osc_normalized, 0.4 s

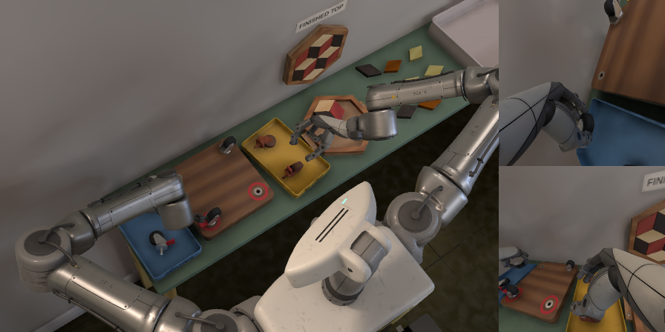R 471 -273 162, -1 68 -74, 100 5 3, 45, tips 13 20 135, 25 81 136, 7 82 136, -11 43 71. L 592 152 64, 26 38 -89, -90 42 -8, 31, tips 15 -27 134, 27 -75 136, 6 -73 135, -11 -46 60. Camera -68 336 1446, 38 -31 -87, -54 -84 6

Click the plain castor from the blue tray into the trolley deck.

[0.000, 0.000, 0.000, 0.000, 0.000, 0.000, 0.14, 0.000, 0.000, 0.000, 0.000, 0.000, 0.000, 0.000, 0.000, 0.000, 0.000, 0.000, 0.000, 0.049, -0.116, 0.068, -0.336, -0.109, 0.272, 0.69, 0.000, 0.000, 0.000, 0.000, 0.011, -0.005, 0.000, 0.000, 0.000, 0.000, 0.000, 0.000]
